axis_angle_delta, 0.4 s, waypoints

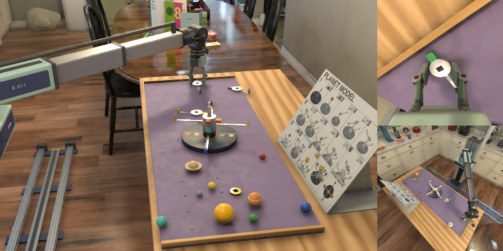R 889 536 23, 0 0 -100, 86 -51 -1, 48. Camera 594 -1371 819, 12 88 -47, 99 -14 -2

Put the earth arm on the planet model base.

position: 0.0 0.0 0.0; rotation: -0.91 -0.41 0.11 0.5; gripper: 3.7
